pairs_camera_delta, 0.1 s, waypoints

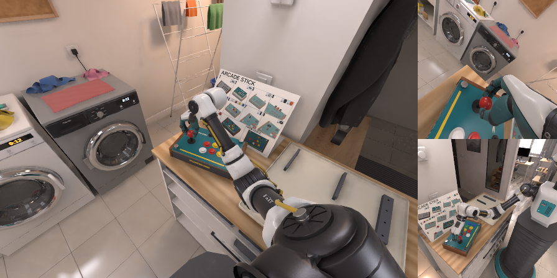R -81 -26 752, -1 73 69, -83 -39 40, 26, tips 15 27 124, 23 66 125, 6 70 125, -10 40 63, -21 39 57. Base. Head -38 42. Camera 611, 1 -73 -69

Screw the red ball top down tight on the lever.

position x=-1 y=-1 z=+1 rotation rx=-0.5 ry=+19.1 rz=+18.0 grip=-15 thumb thumb_x=+2 thumb_y=+21 thumb_z=-6 index index_x=-2 index_y=-10 index_z=-2 middle middle_x=+0 middle_y=-14 middle_z=-5 ring ring_x=+0 ring_y=+0 ring_z=-3 little little_x=+1 little_y=+1 little_z=-3 | base forward=+0 left=+0 turn_left=+0.1 | head pan=+0.7 tilt=-0.1
